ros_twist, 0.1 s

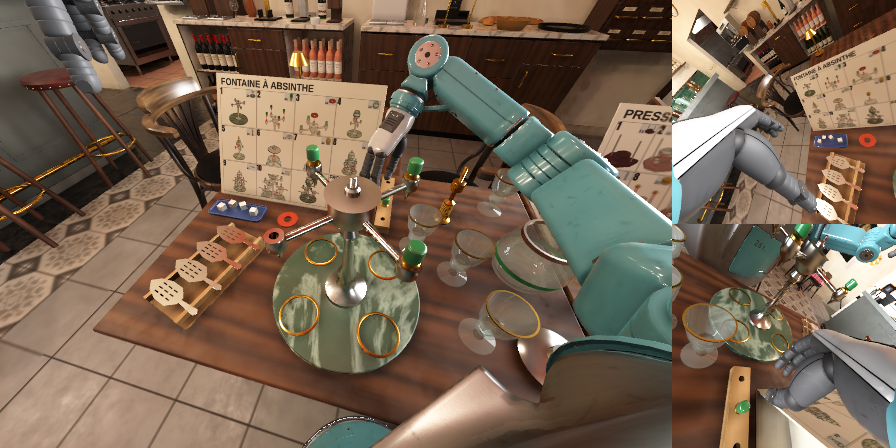R 539 -311 121, 0 0 -100, -26 97 0, 30, tips 15 24 124, 24 69 126, 6 69 125. L 549 48 373, 0 0 -100, -100 0 0, 96, tips 15 12 123, 21 -106 124, 4 -106 125. Base. Camera 219 -36 425, 60 -30 -74, -45 -89 0

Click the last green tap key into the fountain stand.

right_twist: {linear: {x: 0.011, y: -0.084, z: -0.131}, angular: {x: -0.01, y: 0.04, z: 0.25}}
right_gripper: {position: 0.031}
right_thumb: {thumb_x: 0.000, thumb_y: 0.000, thumb_z: 0.000}
right_index: {index_x: 0.000, index_y: 0.000, index_z: 0.000}
right_middle: {middle_x: 0.000, middle_y: 0.000, middle_z: 0.000}
left_twist: {linear: {x: 0.000, y: 0.000, z: 0.000}, angular: {x: 0.00, y: 0.00, z: 0.00}}
left_gripper: {position: 0.096}
left_thumb: {thumb_x: 0.000, thumb_y: 0.000, thumb_z: 0.000}
left_index: {index_x: 0.000, index_y: 0.000, index_z: 0.000}
left_middle: {middle_x: 0.000, middle_y: 0.000, middle_z: 0.000}
cmd_vel: {linear: {x: 0.000, y: 0.000}, angular: {z: 0.00}}
